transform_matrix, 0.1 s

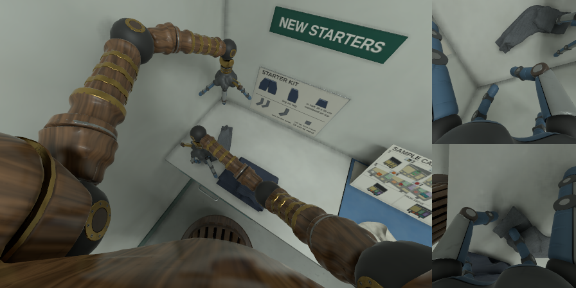R 534 173 824, 1 -1 -100, 69 -72 2, 41, tips 0 -31 179, 141 0 162, 0 30 179, -146 0 157. L 836 91 1074, 0 0 -100, -100 -6 0, 46, tips 0 32 179, 146 0 157, 0 -33 179, -146 0 158. Base. Head 10 58. Camera 107 14 1735, 52 9 -85, 18 -98 0
right matrix: 0.723 0.690 0.008 0.534 0.690 -0.723 -0.015 0.173 -0.004 0.016 -1.000 0.824; gripper: 0.041; thumb: 0.000 -0.031 0.179; index: 0.141 0.000 0.162; middle: 0.000 0.030 0.179; ring: -0.146 0.000 0.157
left matrix: 0.059 -0.998 0.000 0.836 -0.998 -0.059 -0.002 0.091 0.002 0.001 -1.000 1.074; gripper: 0.046; thumb: 0.000 0.032 0.179; index: 0.146 0.000 0.157; middle: 0.000 -0.033 0.179; ring: -0.146 0.000 0.158
base: 0.000 0.000 0.000
head: 0.176 1.014

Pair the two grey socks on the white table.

right matrix: 0.724 0.690 0.010 0.534 0.690 -0.724 -0.012 0.173 -0.001 0.015 -1.000 0.822; gripper: 0.042; index: 0.144 0.000 0.159; middle: 0.000 0.031 0.179
left matrix: 0.059 -0.998 0.000 0.836 -0.998 -0.059 -0.002 0.090 0.002 0.000 -1.000 1.074; index: 0.146 0.000 0.158; ring: -0.146 0.000 0.157
head: 0.173 1.014
